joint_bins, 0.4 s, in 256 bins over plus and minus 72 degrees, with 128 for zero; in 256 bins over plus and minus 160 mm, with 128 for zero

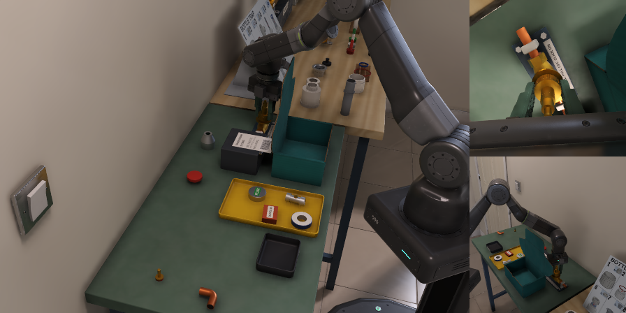R joints 63 54 68 0 58 86, 269 -567 76, 0 0 -100, -52 86 0, 36. Torso joints 524. Base. Camera 902 676 887, -32 -75 -58, -93 37 4

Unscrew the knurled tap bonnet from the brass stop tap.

128 128 128 128 128 58 106 128 128 128 128
